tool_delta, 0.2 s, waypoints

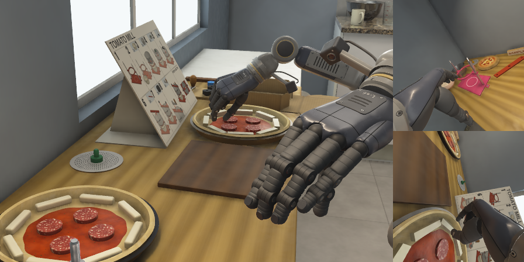R 71 401 1195, -34 89 31, -83 -12 -55, 11, tips 15 28 125, 15 65 125, 6 44 74, -10 40 66, -21 39 59. L 103 237 431, -37 91 -17, 69 39 61, 96, tips 15 12 123, 21 -106 124, 4 -106 125, -13 -107 122, -28 -104 102. Base. Camera 1322, 1 35 94, 100 -2 0

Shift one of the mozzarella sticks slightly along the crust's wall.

R501500506500500500499t500500500i500501500m500500500r500500500l500500500 L500500500 B500500500
